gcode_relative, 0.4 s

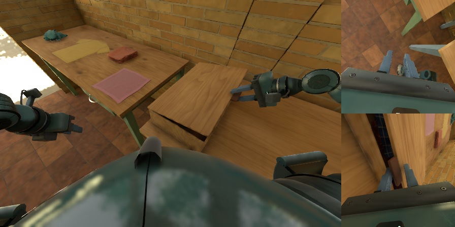R 411 -325 171, 55 50 -67, 46 48 75, 30. L 357 311 130, 34 0 -94, 0 -100 0, 28. Base. Head -8 52. Camera 104 -11 494, 61 -9 -79, -14 -99 0

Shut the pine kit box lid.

T1 G91 G1 X-1.9 Y-2.2 Z-21.8 A2.4 B-1.4 C0.8 S29.8
